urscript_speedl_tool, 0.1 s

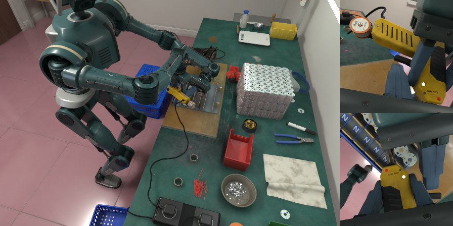R 54 771 874, 4 100 3, 71 -1 -71, 46. L 90 772 832, -68 25 -68, -71 0 71, 0. Base. Camera 868, 1 73 68, 100 -1 0

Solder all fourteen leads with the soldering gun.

speedl(in_tool([0.000, 0.000, 0.000, 0.00, 0.00, 0.00]), a=5) # right
rq_move(170) # right
speedl(in_tool([0.000, 0.000, 0.000, 0.00, 0.00, 0.00]), a=5) # left
rq_move(246) # left
set_base([0.000, 0.000, 0.00])
